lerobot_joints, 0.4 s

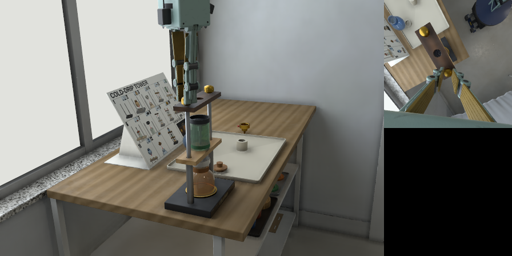R joints -20 48 79 0 53 147, 894 305 332, 0 0 -100, -80 61 0, 27. Torso joints 235. Camera 482 1164 546, 40 -86 -31, -91 -41 -3
{"j1.pos": -19.5, "j2.pos": 47.9, "j3.pos": 78.8, "j4.pos": -0.2, "j5.pos": 53.3, "j6.pos": 146.9, "grip.pos": 15, "t1.pos": 234.7}

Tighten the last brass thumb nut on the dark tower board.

{"j1.pos": -19.5, "j2.pos": 47.9, "j3.pos": 78.8, "j4.pos": -0.2, "j5.pos": 53.3, "j6.pos": 146.0, "grip.pos": 24, "t1.pos": 234.7}
